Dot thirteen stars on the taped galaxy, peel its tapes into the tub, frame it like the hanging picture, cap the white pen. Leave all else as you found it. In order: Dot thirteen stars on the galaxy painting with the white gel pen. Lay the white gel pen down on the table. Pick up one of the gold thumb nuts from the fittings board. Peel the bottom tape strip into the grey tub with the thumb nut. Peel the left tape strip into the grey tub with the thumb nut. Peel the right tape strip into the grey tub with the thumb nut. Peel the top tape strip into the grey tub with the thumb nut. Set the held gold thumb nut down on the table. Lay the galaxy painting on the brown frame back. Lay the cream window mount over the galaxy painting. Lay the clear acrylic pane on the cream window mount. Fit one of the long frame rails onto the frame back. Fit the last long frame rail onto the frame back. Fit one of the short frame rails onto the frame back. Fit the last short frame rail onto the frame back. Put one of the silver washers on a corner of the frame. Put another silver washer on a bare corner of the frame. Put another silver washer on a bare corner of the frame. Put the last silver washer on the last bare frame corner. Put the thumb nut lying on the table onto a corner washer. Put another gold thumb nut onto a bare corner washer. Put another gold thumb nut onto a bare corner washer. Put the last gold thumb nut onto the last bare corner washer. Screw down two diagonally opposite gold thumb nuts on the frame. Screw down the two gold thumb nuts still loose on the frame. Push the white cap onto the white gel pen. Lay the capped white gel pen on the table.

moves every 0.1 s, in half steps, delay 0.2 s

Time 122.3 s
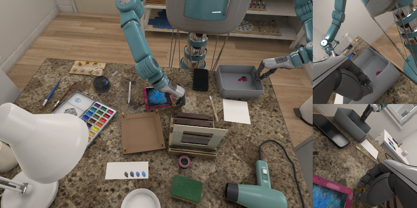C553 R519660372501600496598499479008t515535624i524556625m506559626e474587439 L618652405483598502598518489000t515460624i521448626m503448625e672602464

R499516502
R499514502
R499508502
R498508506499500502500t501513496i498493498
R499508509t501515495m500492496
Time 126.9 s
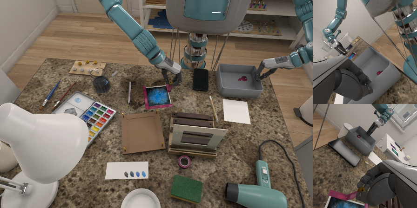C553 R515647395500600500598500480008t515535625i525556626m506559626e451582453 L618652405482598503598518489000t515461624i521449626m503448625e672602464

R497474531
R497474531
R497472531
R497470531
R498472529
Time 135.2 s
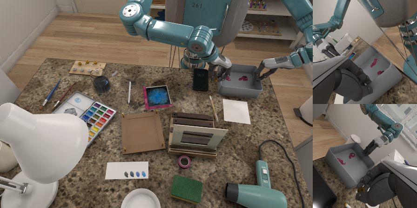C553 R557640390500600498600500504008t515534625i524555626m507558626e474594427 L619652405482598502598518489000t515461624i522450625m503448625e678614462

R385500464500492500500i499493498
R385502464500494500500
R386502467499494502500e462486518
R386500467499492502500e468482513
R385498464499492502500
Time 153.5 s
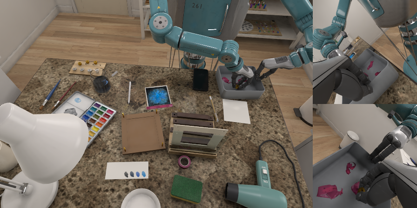C553 R594659400500600500600500496008t514534625i524555626m507558627e505603426 L619652405483598502598518489000t515460623i520448626m505449625e678614462

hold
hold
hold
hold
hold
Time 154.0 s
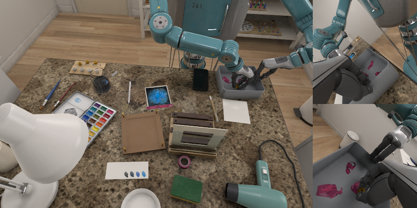C553 R594659400500600500600500496008t514534625i524555626m507558627e505604426 L619652405483598502598518489000t515460623i520449626m505449625e678614462

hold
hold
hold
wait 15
R497500501501512498500 Lt498487495i500511495m500503498
R494500501504526498500 Lt501500500i500501500m500501500
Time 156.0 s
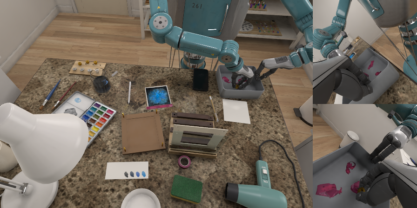C553 R594659400500600500600500496008t514534625i524555626m507558627e505604426 L619652405483598502598518489000t515460624i520449626m505449625e678614462

R491500503506542494500 Lt500501500i500499500m500499500
R490502505507552493500 L500498500t499501500i499499500m500498500
R488502504507558493500t502516495i498492497 Lt499501499i499498499m500498499
R488500504507560493500t503518494i498491496m499490495 L500498500t499502500i499497500m500497500
R488500504507560493500t503520494i497490496m499489495e488532523 L500488500t500509500i500489499m500490500
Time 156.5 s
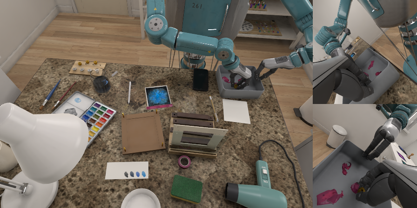C553 R592660400504600504593497464008t514534625i524555626m507558627e498608429 L619652405482598503598518489002t516463624i520446626m505447626e678614462

R485502505509560494500t503521493e494532524 L500474500t500514500i501485499m500485500
R485502505509560494500m499489495 L498460499498498499500t500511501i501488500
R488502504507560493500 L497448498499496497500t500505500
R488502504506560494500t503518494i498491496m499490495 L492438495500488493500
R488500504506558494500t503516495i498492497m499491496 L489432491499480487500m499499500
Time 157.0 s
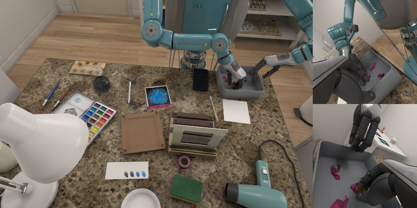C553 R589660402512599506564497424007t514534625i524554626m507558627e496616434 L618647405483599502598517489027t515475624i521433625m505433625e679612461

R490500505506548494500t502515495 L488442490499478487500
R492500505505534496500e515514514 L489456491499480490500
R496502502503518499500e509504504 L493476496499488494500
hold
L500500500
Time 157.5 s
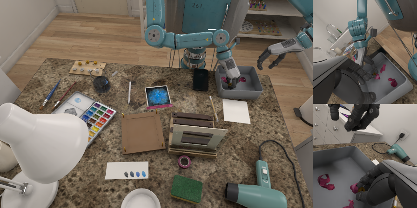C553 R587660402520598504523500403007t514534625i525555626m506558626e500623441 L616631403492600499600508505030t515475624i521431625m504430625e683605456

R500500500500500500500
hold
Li500499500
Lt515493501i501490501m500495502
Lt539476493i502466498m500477504
Lt549457478i504442484m500443496
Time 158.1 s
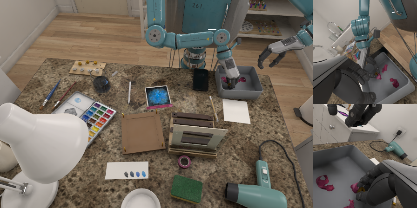C553 R587660403520598504520500402007t514534625i525554626m506558626e501624441 L616630402493600499600507506031t519475624i521428626m504429626e683605456

Lt536443462i505444476m501429480
Lt503441455i504461475m501449479
Lt490462470i502482484m501477484
Lt492485487i500496496m500493493
Lt497499501i500505504m500503502
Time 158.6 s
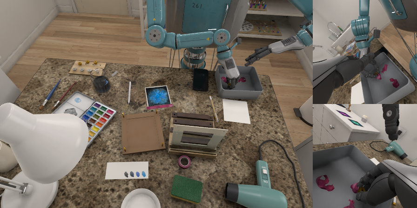C553 R587660403520598504520500402007t514534625i525554626m506558626e501624441 L616630402493600499600507506035t567407582i526361602m504355611e683605456

Lt497508510i501515513m500549519
Lt487514516i503519515m500596499
Lt477518515i502522515m501595457
Lt477514509i501515509m502556442
Lt484507503i500510505
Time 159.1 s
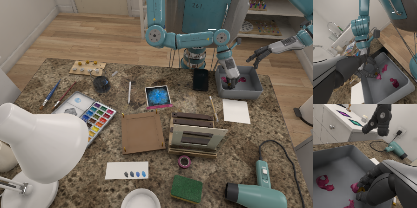C553 R587660403520598504520500402007t514534625i525554626m506558626e501624441 L616630402493600499600507506000t548413592i529379616m505446607e683605456

Lt493502499i500506502
Lt499503501m500500493
Lt501503500m500499495
Lt500502500
hold
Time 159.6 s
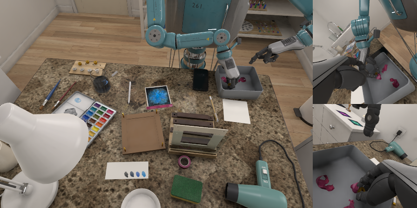C553 R587660403520598504520500402007t514534625i525554626m506558626e501624441 L616630402493600499600507506000t533420595i529390621m506461566e683605456

L498506499
R500502500 L497518498
R500506500 L492536497501500498500
R500506500 L488556497
R500506500 L486568496
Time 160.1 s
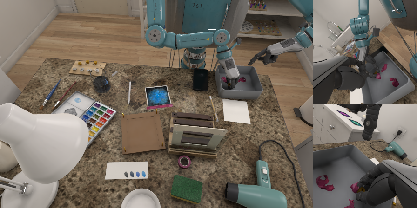C553 R587660403520598504521500402007t514534625i525554626m506558626e501624441 L616633402493600499600507506000t532422594i529390621m506460564e683605456

L485572497
L485570497499500497500
L488564497
L488558497501498498500
L489546498
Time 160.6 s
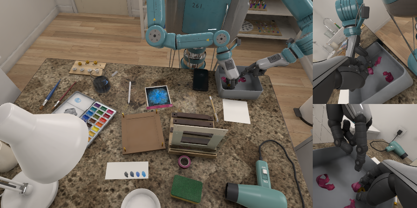C553 R587661403520598504520500402007t514534625i525554626m506558626e501624442 L612652401495600499600505506000t532422594i529390621m506460564e677614458

L493534500
L496524500
L496518500
L498514499
L497514501
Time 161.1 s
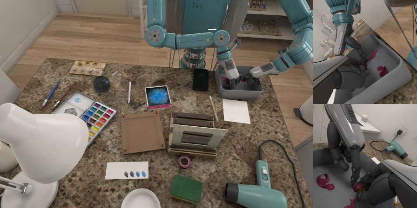C553 R587661403520598504520500402007t514534625i525554626m506558626e501624442 L610661401495600500600505507000t532422594i529390621m506460564e675617459

L497514501
L497514501
L498512499i500500501
L500510500
L500508500
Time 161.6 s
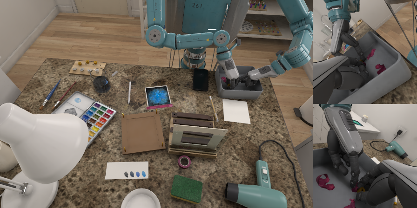C553 R587661403520598504520500402007t514534625i525554626m506558626e501624442 L609664401494600500600506507000t532422594i529390621m506460564e674618459

hold
hold
R500496500 Lt500501501i500499500
R498490499
R497484498 Li500500499
R497482498 Li500501500
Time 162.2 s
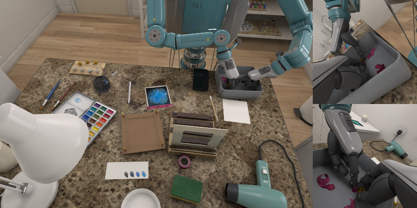C553 R587661403520598504520500402007t514534625i525554626m506558626e501624442 L609664401493600500600506507000t532422594i529390622m506460564e673619459

R497480498 Li500500499
R497480498
R494478498
R494476498
R494470498 Li500501501
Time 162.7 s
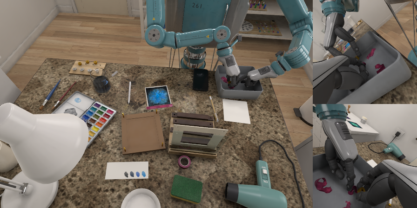C553 R586656402520598504521500402007t514534625i525554626m506558626e500623441 L609665401494600500600506507000t533422594i529389621m506460564e673619459

R494464498
R492460497e495484485 Lt501501501i499502501
R492460497e495482482
R492460497
R492460497 Lt500501500
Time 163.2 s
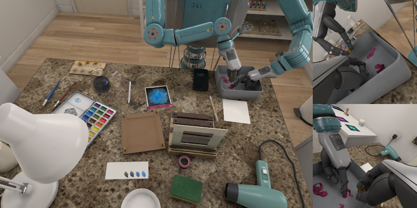C553 R584646402520598504521500402007t514534625i525554626m506558626e499619437 L609665401494600500600506507000t533422595i529390621m506460564e673619459

R492458497
R491460499
R494468498 Li500502501
R496478500
R498488499 Lt499500500
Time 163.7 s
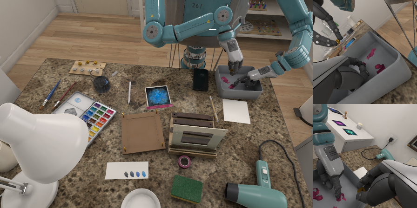C553 R581636402520598504521500402007t514534625i525554626m506558626e499616435 L609665401494600500600506507000t533422594i529390621m506460564e673619459

hold
Li500502501
hold
R497500498500498500500 Lt500500501
R477502492499488502500 L503502499
R449504483498478503500 L504496500
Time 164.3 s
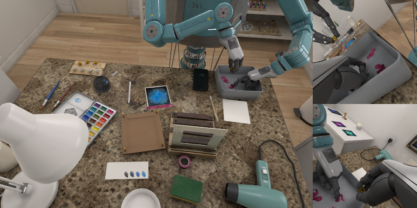C553 R581634402520598504521500402007t514534625i525554626m506558626e499615434 L609665401494600500600506507000t532422594i529390621m506460564e673619459

R418506473497464505500 L504480500i500502502
R395508468496452507500e378472512 L504462500
R384508465496446507500t503516495 L503434499t500500499i499500500
R382508464496444507500t503518495i497491497m500490496 L503414499i500497498e515474481
R382508464495444508500t503520493m500489495 L500402500e514472475
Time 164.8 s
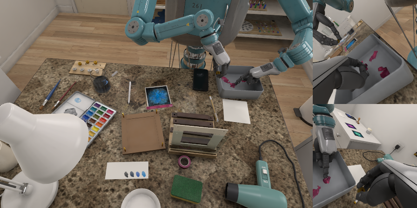C553 R559636395513599507553499415007t514534625i525554626m506558626e474610436 L610657401495600500600505507000t532422595i529391623m506460564e676616458

R382508464495446508500i497490496 L493404500i500499499
R384510465495446508500 L464420500500496504500i500501500
R386516467496446507500 L429442499500492507500
R400536471496452507500 L400470500499488509500
R419558478496460507500 L381488499498486511500
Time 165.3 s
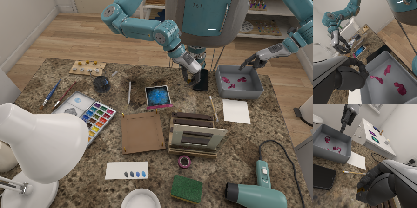C553 R528638385503600506587500451007t514534625i524555626m507558627e454601442 L602634401493600499599507510000t532422594i529390621m506460564e676612449

R453576488498474503500 L376498501497486512500e416558460
R482582495 L376498501497486512500e406558465
R498572499499498502500 L376498501497486512500e401552469
R500552500t502517494i498491496m499490495 L374498499496486514500
R500526500t502515495i498492497m499491496 L373500501496486514500
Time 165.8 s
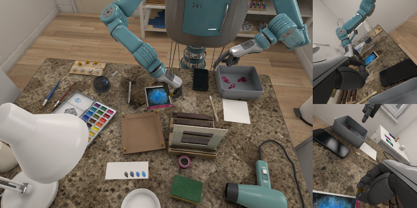C553 R516656381500600504595502469007t514534625i524555626m507558627e455605444 L570633400484599495596517522000t532422594i529390621m506460564e654625437

R500508500 L375502502497486512500
Ri498493498 L377510499497486512500
L383524496498486511500
L405548496497490508500e439516513
L431570493e474510511
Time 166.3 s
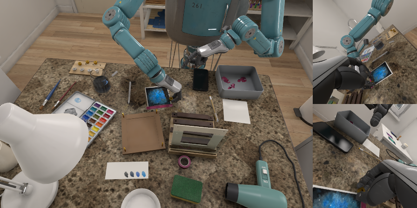C553 R516660381499600504595502469007t514534625i525555626m506558626e456606445 L537634399475596491590527533000t532422594i529390621m506460564e627633434

L454584489499498502500e490508512
L466590490e502502504
L472592489e501502503
L474586488
L478570493
